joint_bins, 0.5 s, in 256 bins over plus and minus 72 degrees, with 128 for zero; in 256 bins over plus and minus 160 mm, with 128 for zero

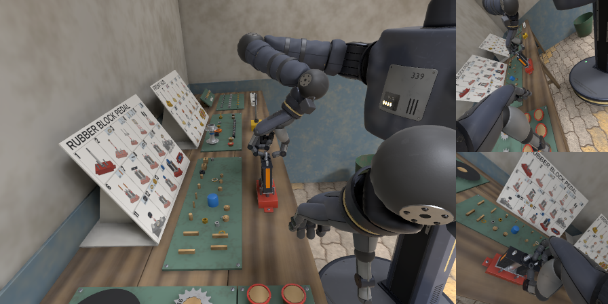R joints 102 31 -105 133 61 -101 130, 426 -114 112, 3 0 -100, 88 -47 2, 10, tips 17 29 106, 18 64 108, 7 44 74, -10 40 66, -21 39 60. L joints 52 48 -30 92 99 -102 -59, 496 265 141, 1 0 -100, 11 99 0, 96, tips 15 12 123, 21 -106 124, 4 -106 125, -13 -107 122, -28 -104 102. Torso joints 641. Base. Camera 708 494 447, -24 -87 -42, -95 30 -7

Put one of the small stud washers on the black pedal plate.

128 128 128 128 128 128 128 8 128 132 128 128 124 128 128 128 128 128 128 128 128 128 128 128 128 128 128 128 128 128 255 128 128 128 128 128 128 128 128 128 128 128 128 128 128 128 128 128 128 128
